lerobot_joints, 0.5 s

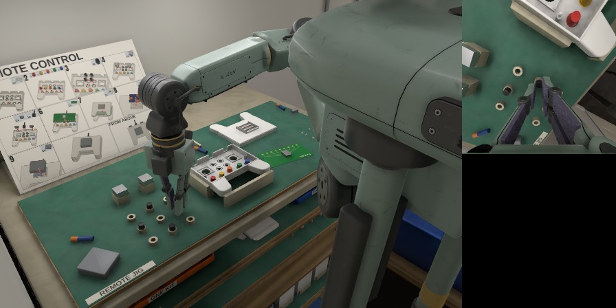R joints 32 111 -79 131 -67 84 151, 502 211 46, 0 0 -100, -78 -62 0, 11. Torso joints 581. Base. Camera -83 432 551, 72 -44 -53, -53 -85 -1
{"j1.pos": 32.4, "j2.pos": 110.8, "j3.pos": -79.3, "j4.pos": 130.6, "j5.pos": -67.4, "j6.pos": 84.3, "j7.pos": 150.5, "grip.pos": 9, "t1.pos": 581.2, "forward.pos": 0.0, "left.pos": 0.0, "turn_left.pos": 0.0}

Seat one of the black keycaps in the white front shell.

{"j1.pos": 40.9, "j2.pos": 112.0, "j3.pos": -73.1, "j4.pos": 129.3, "j5.pos": -62.7, "j6.pos": 88.3, "j7.pos": 151.2, "grip.pos": 7, "t1.pos": 582.6, "forward.pos": 0.0, "left.pos": 0.0, "turn_left.pos": 0.0}
